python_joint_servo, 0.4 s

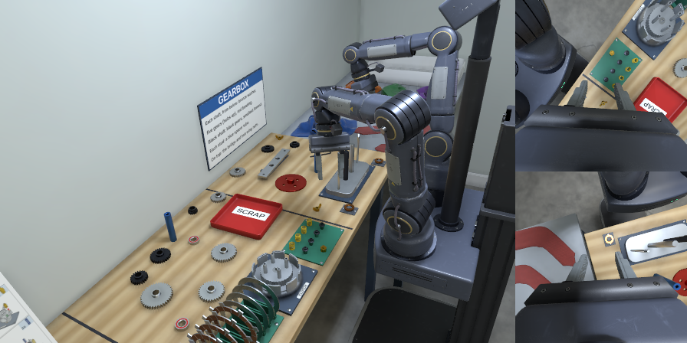R joints -3 7 -7 93 -16 102 9, 323 -306 209, -38 7 -92, 18 98 0, 52. L joints -9 3 22 109 -25 96 -21, 292 192 206, -16 26 -95, 84 54 1, 50. Torso joints 455. Base. Camera -96 1165 860, 47 -71 -52, -86 -51 -9
right.servo_j([-0.044, 0.117, -0.127, 1.618, -0.278, 1.779, 0.162])
right.gripper.move(0.052)
left.servo_j([-0.161, 0.057, 0.378, 1.894, -0.444, 1.682, -0.361])
left.gripper.move(0.050)
torso.move(0.455)
base.move(0.000, 0.000, 0.000)

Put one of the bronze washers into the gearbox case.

right.servo_j([0.018, 0.254, -0.172, 1.824, -0.190, 1.623, 0.242])
right.gripper.move(0.050)
left.servo_j([-0.362, 0.294, 0.530, 2.020, -0.598, 1.619, -0.406])
